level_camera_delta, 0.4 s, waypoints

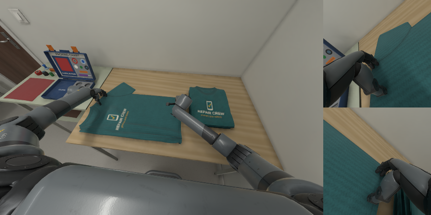R 118 653 479, 0 100 1, 12 -1 99, 70, tips 17 3 123, 27 90 125, 6 90 124, -16 90 121. L -468 653 549, 0 100 2, -11 2 -99, 70, tips 17 -3 124, 27 -90 125, 6 -90 125, -16 -90 121. Base. Head 7 54. Camera 1470, 0 81 58, 100 0 0

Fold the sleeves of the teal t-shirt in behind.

R500504500500500500496t500502501i500495500m500496501r500496500 L500505500500500500494t500495500i500505500m500505500r500505500 B500500500
